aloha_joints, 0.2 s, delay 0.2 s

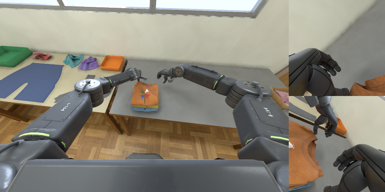R joints 72 35 -91 71 86 -30 -9, 651 -129 936, 10 10 -99, 74 66 14, 41, tips 12 12 104, 18 66 105, 3 66 105, -10 67 102, -23 68 92. L joints 70 7 -97 43 38 -34 62, 717 43 888, 18 -2 -98, -98 11 -19, 35, tips 13 -16 104, 18 -63 105, 4 -63 105, -11 -64 102, -23 -65 92. Torso joints 802. Base. Head 0 54. Camera 128 -1 1461, 58 0 -82, 0 -100 0
[1.221, 0.119, -1.694, 0.751, 0.666, -0.602, 1.084, 0.43, 0.013, -0.016, 0.104, 0.018, -0.063, 0.105, 0.004, -0.063, 0.105, -0.011, -0.064, 0.102, -0.023, -0.065, 0.092, 1.265, 0.617, -1.591, 1.240, 1.504, -0.518, -0.148, 0.51, 0.012, 0.012, 0.104, 0.018, 0.066, 0.105, 0.003, 0.066, 0.105, -0.010, 0.067, 0.102, -0.023, 0.068, 0.092, 0.802, 0.000, 0.000, 0.000, 0.001, 0.951]

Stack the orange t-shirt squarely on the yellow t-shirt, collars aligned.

[1.258, 0.174, -1.686, 0.826, 0.715, -0.580, 0.997, 0.50, 0.013, -0.013, 0.104, 0.018, -0.065, 0.105, 0.004, -0.065, 0.105, -0.011, -0.065, 0.102, -0.023, -0.067, 0.092, 1.265, 0.618, -1.591, 1.240, 1.505, -0.518, -0.149, 0.52, 0.012, 0.012, 0.104, 0.018, 0.066, 0.105, 0.003, 0.066, 0.105, -0.010, 0.067, 0.102, -0.023, 0.068, 0.092, 0.802, 0.000, 0.000, 0.000, 0.001, 0.951]
